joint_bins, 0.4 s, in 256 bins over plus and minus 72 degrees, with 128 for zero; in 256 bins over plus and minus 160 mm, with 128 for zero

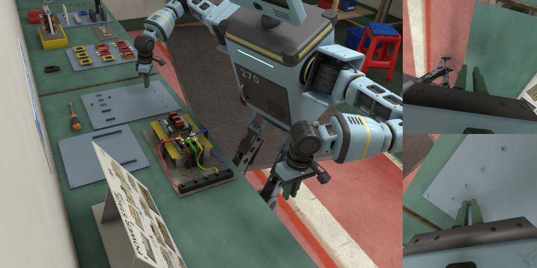R joints 86 107 -90 117 85 -63 -122, 268 -553 36, 0 0 -100, 72 69 0, 9. L joints 124 79 -102 121 -89 87 -65, 400 393 144, 1 0 -100, 96 -28 1, 15. Torso joints 430. Base. Camera 1088 751 911, -53 -59 -61, -76 65 3

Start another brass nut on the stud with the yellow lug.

134 125 142 148 129 108 126 0 128 128 128 128 128 128 128 35 128 128 128 128
